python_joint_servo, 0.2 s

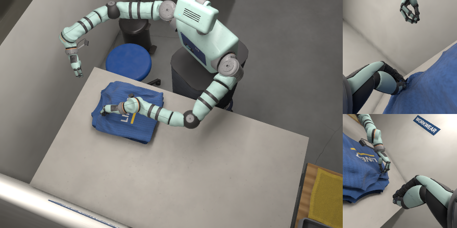R joints 76 66 -48 63 143 -77 -32, 651 -293 192, 13 22 -97, 49 83 26, 0, tips 12 35 104, 18 42 105, 3 41 105. L joints 79 28 -66 77 32 -40 66, 668 -74 94, 41 -29 -86, -71 49 -50, 0, tips 13 -38 103, 17 -45 105, 3 -46 104. Torso joints 189. Base. Camera 775 640 1546, -24 -31 -92, -77 64 -2
right.servo_j([1.331, 1.151, -0.835, 1.096, 2.504, -1.341, -0.563])
right.gripper.move(0.000)
right.move_thumb(0.012, 0.035, 0.104)
right.move_index(0.018, 0.042, 0.105)
right.move_middle(0.003, 0.041, 0.105)
left.servo_j([1.379, 0.486, -1.146, 1.343, 0.561, -0.691, 1.160])
left.gripper.move(0.000)
left.move_thumb(0.013, -0.038, 0.103)
left.move_index(0.017, -0.045, 0.105)
left.move_middle(0.003, -0.046, 0.104)
torso.move(0.189)
base.move(0.000, 0.000, 0.000)

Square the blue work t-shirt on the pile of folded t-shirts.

right.move_thumb(0.012, 0.039, 0.103)
right.move_index(0.017, 0.039, 0.105)
right.move_middle(0.003, 0.040, 0.105)
left.servo_j([1.398, 0.464, -1.157, 1.293, 0.572, -0.664, 1.139])
left.move_thumb(0.017, -0.064, 0.087)
left.move_index(0.016, -0.024, 0.094)
left.move_middle(0.004, -0.037, 0.099)
